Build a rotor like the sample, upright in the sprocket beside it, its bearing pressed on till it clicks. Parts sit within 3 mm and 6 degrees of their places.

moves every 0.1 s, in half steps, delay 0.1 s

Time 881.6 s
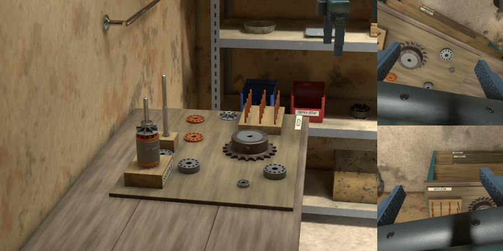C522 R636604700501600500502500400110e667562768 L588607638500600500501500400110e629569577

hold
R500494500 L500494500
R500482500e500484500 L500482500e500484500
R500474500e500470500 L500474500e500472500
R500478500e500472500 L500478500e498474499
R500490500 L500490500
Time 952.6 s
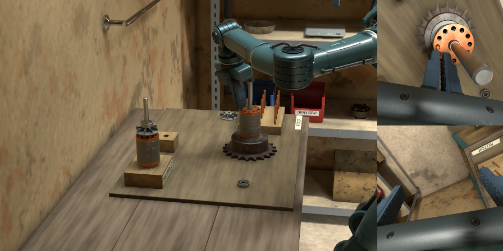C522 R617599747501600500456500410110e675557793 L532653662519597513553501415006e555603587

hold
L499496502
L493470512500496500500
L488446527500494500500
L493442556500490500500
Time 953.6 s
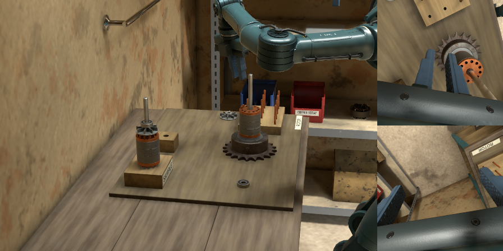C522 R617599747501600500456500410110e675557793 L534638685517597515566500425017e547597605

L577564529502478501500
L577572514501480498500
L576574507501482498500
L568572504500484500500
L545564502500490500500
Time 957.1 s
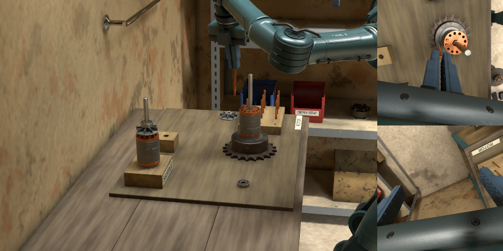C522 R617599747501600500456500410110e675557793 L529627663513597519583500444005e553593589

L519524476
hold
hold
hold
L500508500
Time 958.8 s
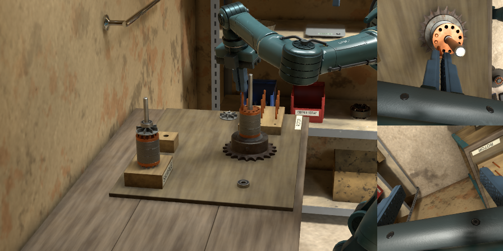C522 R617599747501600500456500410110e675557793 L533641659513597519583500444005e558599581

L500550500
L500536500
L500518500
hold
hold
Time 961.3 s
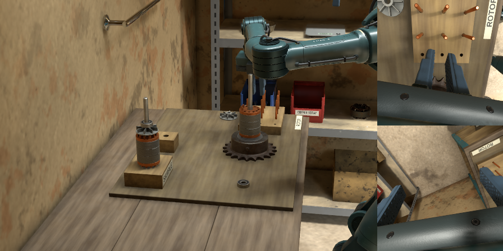C522 R617599747501600500456500410110e675557793 L550659703509597521592499461018e546606614

L511544516
L503526503
L500508500500500500500
hold
hold
L498498499500500500483
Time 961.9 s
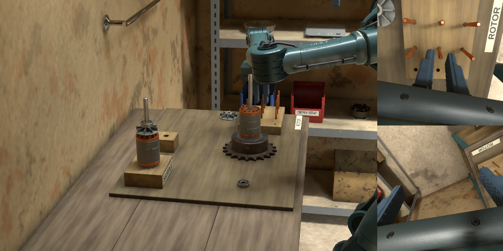C522 R617599747501600500456500410110e675557793 L552666706509597521593500462018e546610619

hold
L500500500
hold
L500494500
L500466500
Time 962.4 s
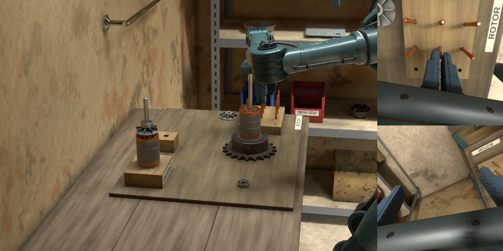C522 R617599747501600500456500410110e675557793 L552666706509597521593500462005e546610619

L500430500
L499408497
L498400495
L492398488
L484400476e502448481
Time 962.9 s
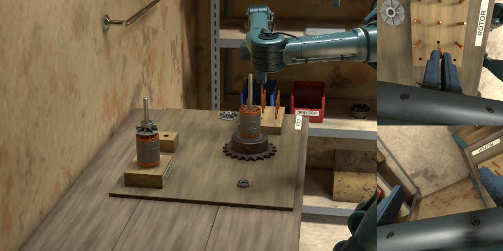C522 R617599747501600500456500410110e675557793 L552647706509597522593500462005e545601619

L474408460
L466416448
L464422443
L463422440
L463422440
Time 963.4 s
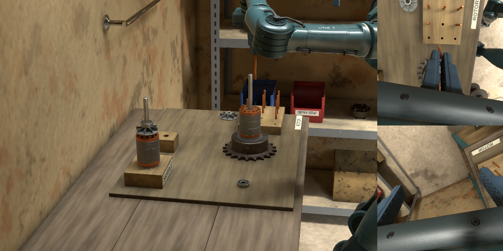C522 R617599747501600500456500410110e675557793 L544622694509597521593500462005e546590610

L463424440
L462426437
L464436434e517466466
L471472426e523476447
L480514421
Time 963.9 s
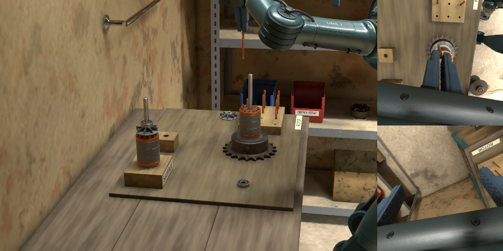C522 R617599747501600500456500410110e675557793 L534602677509597521593500462005e550582601

L492558433
L506588452
L511598465
L513596471
L514584473
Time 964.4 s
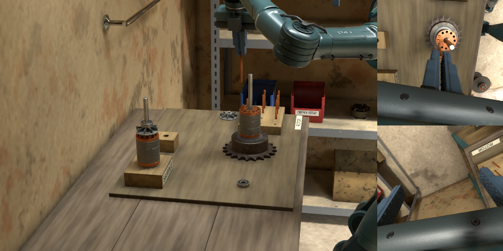C522 R617599747501600500456500410110e675557793 L532618661508597521593500462005e557590584

L511566479
L505534489
L501510498
hold
hold
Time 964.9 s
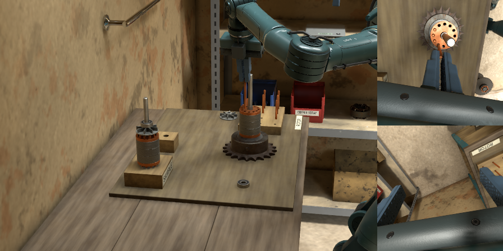C522 R617599747501600500456500410110e675557793 L534632656509597521593500462005e561595577

L500506500
L498514499
L498520499
L500518500
L500510500
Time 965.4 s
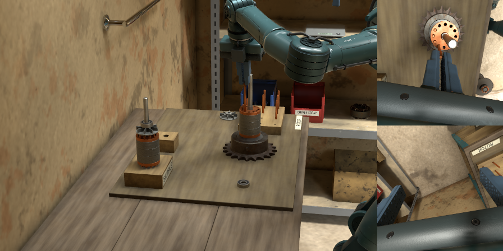C522 R617599747501600500456500410110e675557793 L534635656509597521593500462005e561596577

hold
hold
L500524500
L500548500
L501560498e503508493
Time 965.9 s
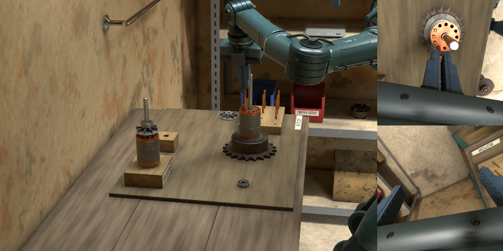C522 R617599747501600500456500410110e675557793 L534638656509597521593500462005e561597577

L501558498
L500546500
L500536500
L500520500
hold
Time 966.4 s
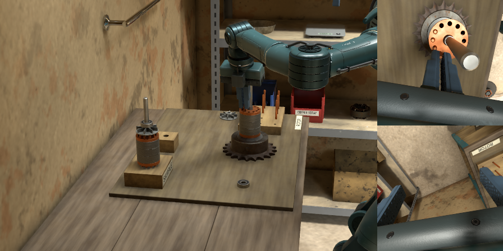C522 R617599747501600500456500410110e675557793 L534652656509597521593500462005e562600576

hold
L500498500500500500512
hold
hold
hold
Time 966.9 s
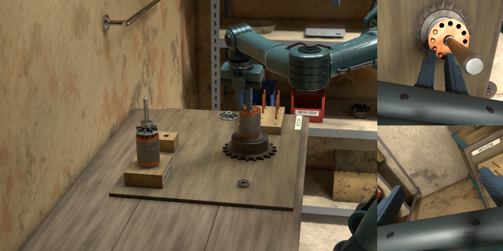C522 R617599747501600500456500410110e675557793 L534653656509597521593500462017e562600576

L498496499
L487472501500496500500
L473444506500494500500
L454436526500488500500
L440444548500482500500
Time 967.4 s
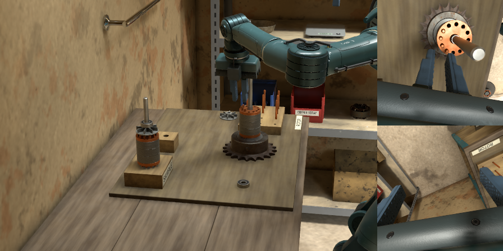C522 R617599747501600500456500410110e675557793 L530644657508597522594500466017e561599577

L449464571500478500500
L470486587500474500500
L500514590500474500500
L525536587499476502500e478502554
L540550583499478502500
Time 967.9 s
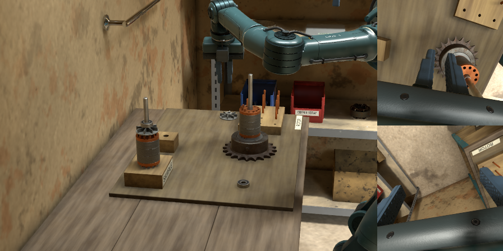C522 R617599747501600500456500410110e675557793 L523641679504597523599499488017e550597595

L547552577502480501500
L550554575502482501500
L548554576500482500500
L547554573500482500500
L543552567500482500500
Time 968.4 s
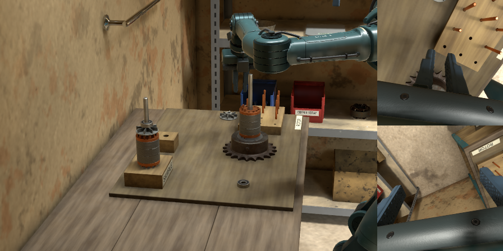C522 R617599747501600500456500410110e675557793 L536655701499597523600500506017e546601611

L529552543500488500500
L513546521
L504528506502498501500
hold
hold
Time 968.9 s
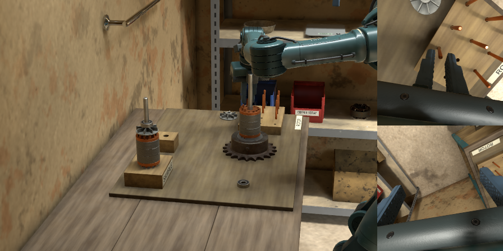C522 R617599747501600500456500410110e675557793 L541666709497597523599500514017e545607621

hold
hold
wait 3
L498500499500500500483
hold
hold
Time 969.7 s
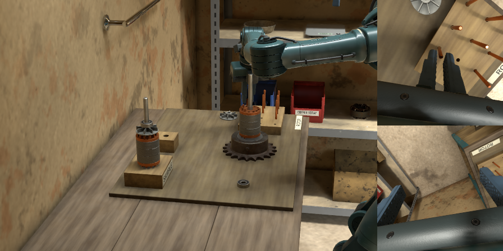C522 R617599747501600500456500410110e675557793 L541666709497597523599500514007e545607620

hold
hold
hold
L500480500
L500448500
L500420500e497458497
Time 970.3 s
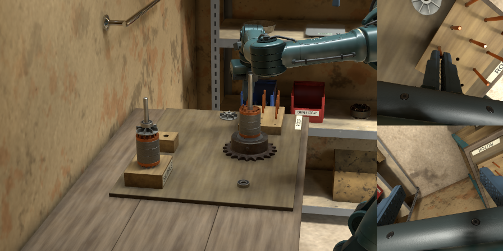C522 R617599747501600500456500410110e675557793 L541663709497597523599500514004e545606620

L501406498e496448498
L505402489
L511404474
L517412457
L522426440
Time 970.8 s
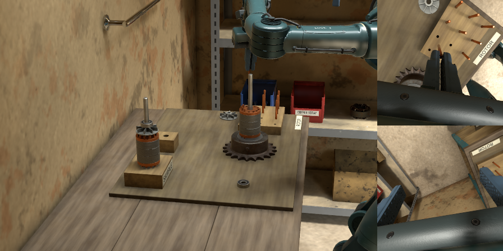C522 R617599747501600500456500410110e675557793 L543637705497597523599500514004e545594618

L528436427
L529440423
L530442422499500497500
L530442422
L525448419
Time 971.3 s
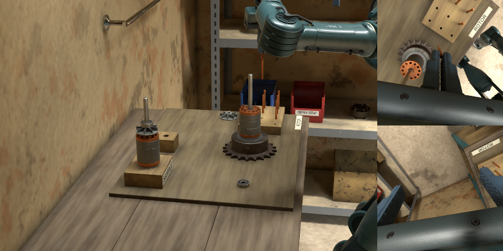C522 R617599747501600500456500410110e675557793 L550619684497597523599500514004e549587600

L515460411
L497488411
L473524423
L453554438
L443570455
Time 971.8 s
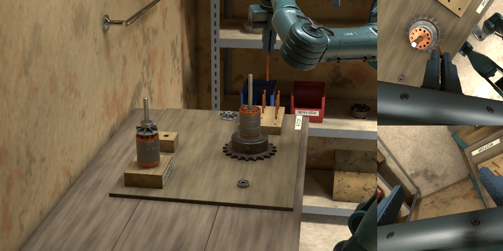C522 R617599747501600500456500410110e675557793 L549616662498597523599499514004e559589580

L446570470
L455560478
L469540486e509506489
L487518494
hold
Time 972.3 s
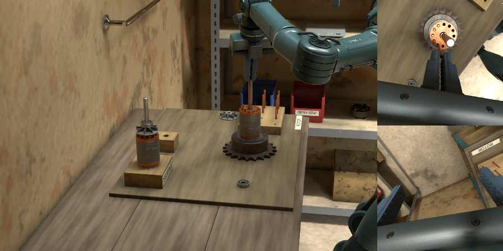C522 R617599747501600500456500410110e675557793 L537632655498597523599499514004e564595573

hold
hold
L500508500499500502500
L500516500
L500518500501500503500
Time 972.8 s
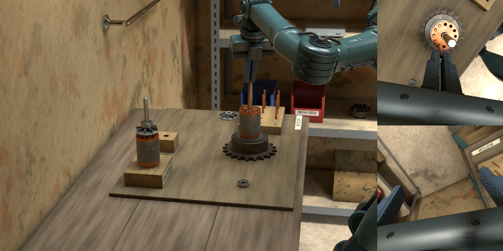C522 R617599747501600500456500410110e675557793 L537633655497597522599500514004e564595573

L500518500
hold
hold
hold
L500524500
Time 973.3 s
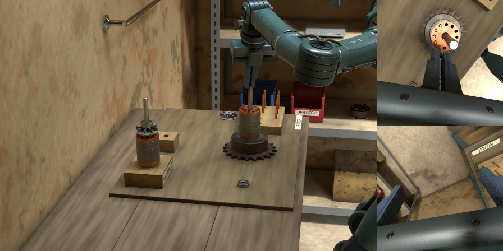C522 R617599747501600500456500410110e675557793 L537636655496597523599501514004e565596572

L500550500
L500560500
L500558500
L500548500
L500536500
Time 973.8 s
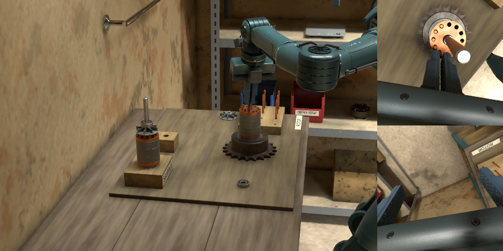C522 R617599747501600500456500410110e675557793 L537649655496597523599501514004e566599571

L500520500
hold
hold
L500498500500500500513
hold
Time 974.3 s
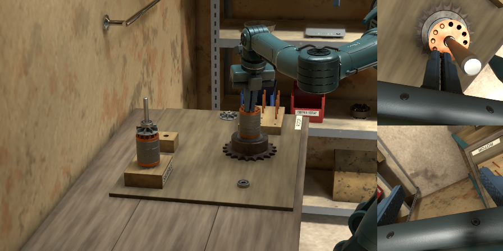C522 R617599747501600500456500410110e675557793 L537653655496597523599501514006e566600571

L500500500
hold
L503496499
L514476493498498499500
L532454488500494500500
